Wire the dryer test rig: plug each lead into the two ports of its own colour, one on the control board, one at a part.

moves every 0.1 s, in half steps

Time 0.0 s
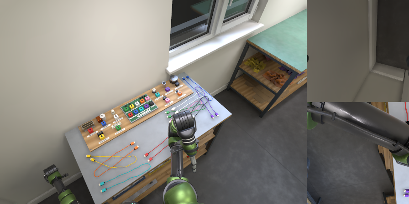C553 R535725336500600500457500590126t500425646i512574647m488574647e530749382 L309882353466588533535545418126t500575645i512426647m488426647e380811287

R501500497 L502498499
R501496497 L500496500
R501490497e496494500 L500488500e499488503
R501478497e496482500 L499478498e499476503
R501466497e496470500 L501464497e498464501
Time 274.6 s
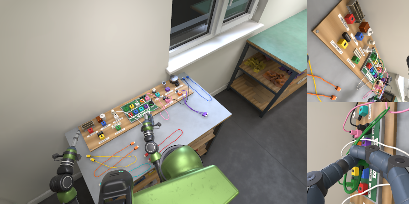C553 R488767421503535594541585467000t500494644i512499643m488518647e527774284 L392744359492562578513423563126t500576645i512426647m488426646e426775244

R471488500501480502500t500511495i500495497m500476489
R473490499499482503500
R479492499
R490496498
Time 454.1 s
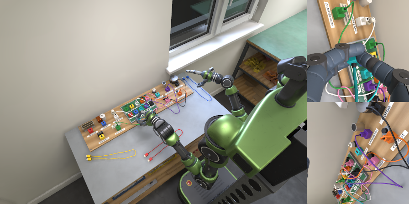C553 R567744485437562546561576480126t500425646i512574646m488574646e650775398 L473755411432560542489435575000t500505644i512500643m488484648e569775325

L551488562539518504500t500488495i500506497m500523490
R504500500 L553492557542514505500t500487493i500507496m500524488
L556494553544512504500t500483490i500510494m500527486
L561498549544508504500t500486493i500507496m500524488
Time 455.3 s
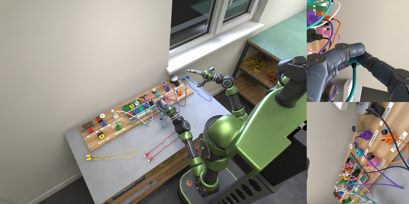C553 R568744485437562547561577480126t500425646i512574646m488574646e650775397 L505754442438520576485402514000t500505644i512500643m488484647e567774314

L542508580520494462500
L531508580512492459500
L523508577506492457500
L514506573502492457500
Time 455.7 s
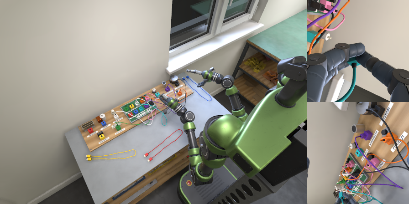C553 R568744485437562547561577480126t500425646i512574646m488574646e650775397 L510756455440529575462408506000t500505644i512500643m488484647e562775327

L510506568499492456500t500487494i500507497m500525488
L504504565497494457500t500489495i500505497m500523489
L498506561495494456500t500485493i500508496m500526487
L492506557493494457500t500477486i500511494m500525489
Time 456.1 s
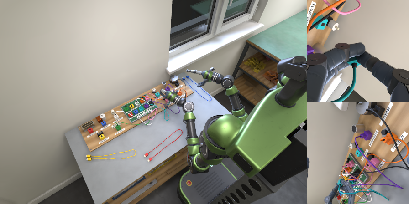C553 R568744485437562547561577480126t500425646i512574646m488574646e650775397 L510758466447545572440420505000t500505644i512500643m488484647e560775342

L488506554493494457500t500474482i500514492m500528487
L486508551491494458500t500471479i500516489m500531484
L484512545491494458500t500470477i500519488m500535482
L480516543489494459500t500474482i500516491m500532484
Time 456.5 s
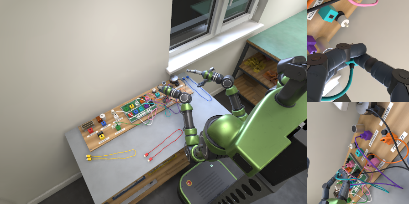C553 R568744485437562547561577480126t500425646i512574646m488574646e650775397 L508760475457560567422438506000t500502642i512502642m488483648e558772357

L477520540489494459500i500515491
L477526535487494459500
L478532533487494459500t500471479i500517489m500535481
L478538528485494459500t500472479
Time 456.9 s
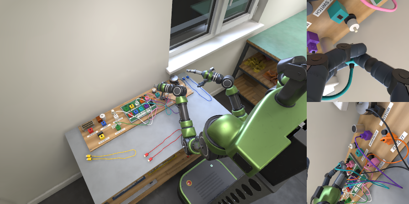C553 R568744485437562547561577480126t500425646i512574646m488574646e650775397 L504766482471574561409459507000t500502642i512502642m488483648e554767368

L479542525485494459500t500475483i500514491m500532484
L483546521483494459500t500474482i500515491
L486550518484494461500t500471479i500517489m500535481
L491546513486494465500t500470477i500518488m500537480
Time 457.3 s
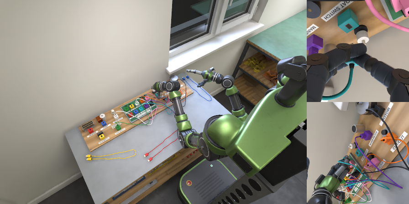C553 R568744485437562547561577480126t500425646i512574646m488574646e650775397 L502774485488584553402482506000t500502642i512502642m488483648e549762377

L491542509488494470500t500472479i500517489m500535481
L495532504489494476500t500475482i500514491m500532483
L496522502491496482500t500479487i500510494m500528487
Lt500484491i500506497m500523490
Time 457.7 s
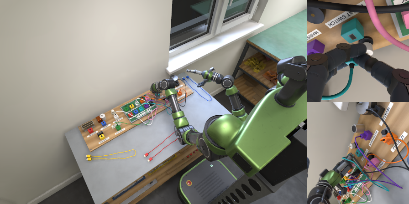C553 R568744485437562547561577480126t500425646i512574646m488574646e650775397 L501780487498588547400496504000t500503642i512501642m488483648e545759381

L499504498t500487494i500504498m500521492
hold
hold
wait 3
R499498498 L499500498
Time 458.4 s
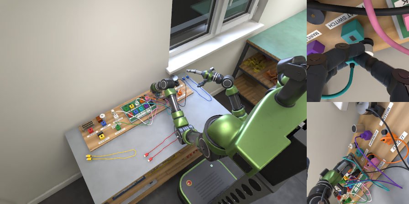C553 R568744485437562547560577480126t500425646i512574646m488574646e650775397 L501780486499588547400497504000t500503643i512500643m488483648e545759382

hold
R498498496
hold
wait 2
L502504499502496499500
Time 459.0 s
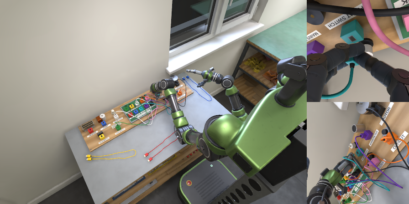C553 R568744485437562547560577480126t500425646i512574646m488574646e650775397 L501781486499588547400497504000t500503643i512500643m488483648e545759382

L504508500504494498500
L505514502506492499500
L505514502506494499500
L504514500
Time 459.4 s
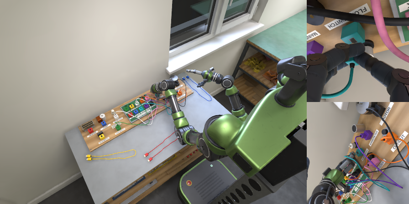C553 R568744485437562547560577480126t500425646i512574646m488574646e650775397 L501783487498587549400497500000t500503643i512500643m488483648e546759381

L502512499
L500510500502498499500
L499510498
L501510497
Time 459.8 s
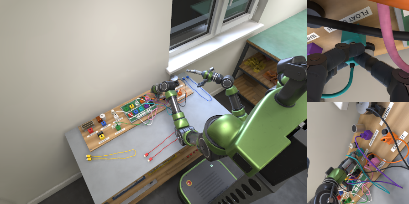C553 R568744485437562547561577480126t500425646i512574646m488574646e650775397 L502785487498587550400498499000t500503643i512500643m488483648e546760380

L501508497
hold
Lt500483490i500509496m500524490
Lt500479487i500512494m500527488
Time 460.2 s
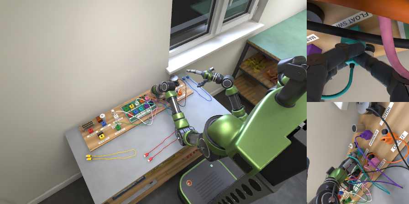C553 R568744485437562547560577480126t500425646i512574646m488574646e650775397 L502785487498586550400498499000t500503643i512500643m488483648e546760380

Lt500476484i500514492m500530486
L501504497t500474481i500517489m500533483
Lt500471478i500519488m500536481
Lt500470477i500519487m500537480
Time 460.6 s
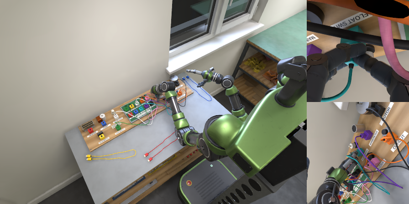C553 R568744485437562547561577480126t500425646i512574646m488574646e650775397 L502786487498586550400498499000t500502642i512502642m488482648e546760380

hold
hold
L501508497502500495500
L498514496504500489500
L496516495506500484500
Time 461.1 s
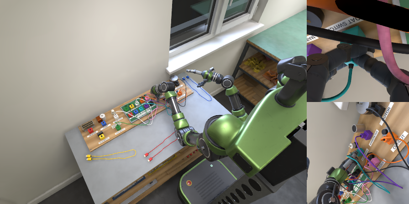C553 R568744485437562547560577480126t500425646i512574646m488574646e650775397 L501786487499586551400500499000t500502642i512503642m488482648e546760379

L496516495507500481500
L499516498501500488500
L504514498495500503500
L510514502484502517500
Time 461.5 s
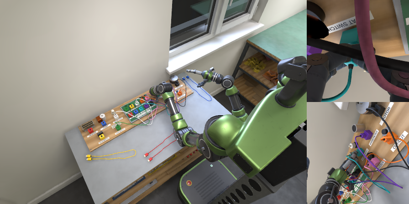C553 R568744485437562547560577480126t500425646i512574646m488574646e650775397 L501787487505584553400506499000t500501641i512503641m488482648e544760379

L512516503480502527500
L511514504481500525500
L507514501
L504518498497500499500
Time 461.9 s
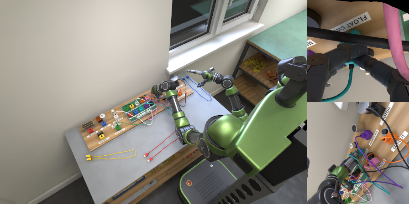C553 R568744485437562547560577480126t500425646i512574646m488574646e650775397 L502787487494589546400493499000t500502642i512503641m488483648e547759382

L500520496507500486500
L497522493513500476500
L494522492516500473500
hold
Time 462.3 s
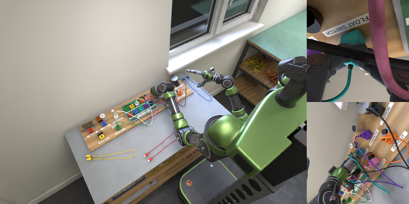C553 R568744485437562547560577480126t500425646i512574646m488574646e650775397 L501788487503585552400504499000t500501641i512503641m488482648e545760379

L500518496501500493500
L506516499490500511500
L510516502481500525500
L512516503479500525500
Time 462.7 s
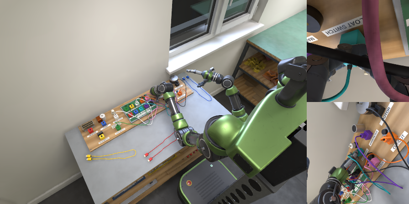C553 R568744485437562547560577480126t500425646i512574646m488574646e650775397 L501788487501586551400501499000t500501641i512504641m488481648e545760380

L510518502483500519500
L506522499493502503500
L502524495504502489500
L500522496507500486500
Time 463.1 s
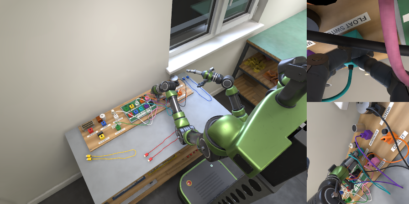C553 R568744485437562547560577480126t500425646i512574646m488574646e650775397 L501788487496588548400496499000t500501641i512504641m488482648e546759381

L500522496504500489500
L503520496
hold
hold
L504512498
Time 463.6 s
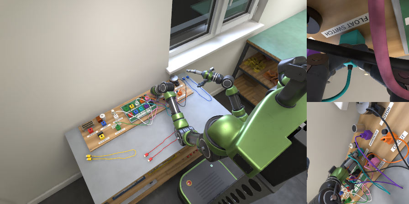C553 R568744485437562547560577480126t500425646i512574646m488574646e650775397 L501788487500586550400501499000t500501641i512504641m488481648e545760380

L504506498t500473480i500516490m500536482
Lt500482488i500507495m500529486
L505506496t500503500i500490503m500512495
Lt500518504i500478505m500500498
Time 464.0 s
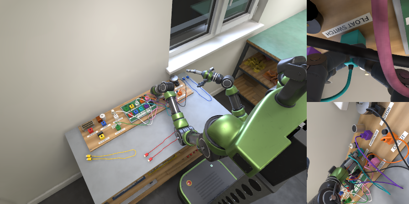C553 R568744485437562547560577480126t500425646i512574646m488574646e650775397 L501788487500587550400501499000t500503641i512501641m488482647e545760380

Lt500521505i500478505m500498499
Lt500518505
Lt500508502i500479507m500499499
Li500477507m500501499
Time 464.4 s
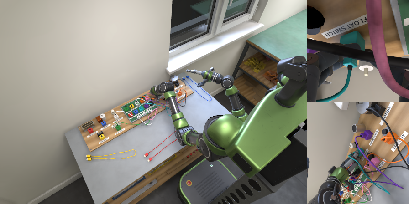C553 R568744485437562547561577480126t500425646i512574646m488574646e650775397 L501788487500587549400501499018t500521646i512494641m488477647e545760380

Li500475508
Li500473508m500503499
L506506499i500471509m500504499
Li500476506m500504499
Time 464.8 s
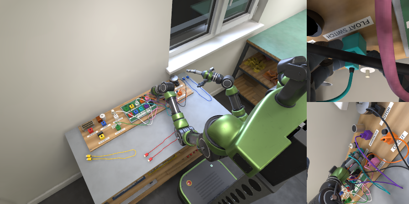C553 R568744485437562547560577480126t500425646i512574646m488574646e650775397 L502789487500587549400501499030t500521646i512469649m488479646e545760380

L502498499i500502500m500503499
L504494498i500512497m500503499
L505494497i500514497
L506494499m500502500
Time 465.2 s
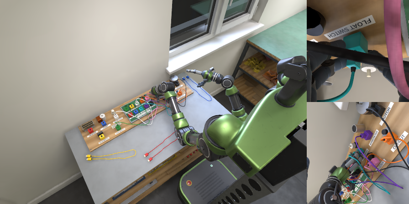C553 R568744485437562547560577480126t500425646i512574646m488574646e650775397 L502788487500587549400501499025t500521646i512477647m488481646e546760380

L505494502i500504499
L505494502
L504494503m500499501
hold
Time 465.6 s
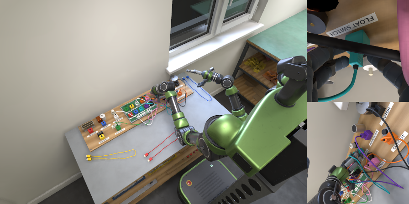C553 R568744485437562547561577480126t500425646i512574646m488574646e650775397 L503788488500587549400501499023t500521646i512480646m488482646e546760380

L502496499
Lm500499500
Lm500499500
hold
Lm500498500
R495498494500498500500 L500494496
R486500484500494500500 L499488494
R472500469499490498500 L500476491
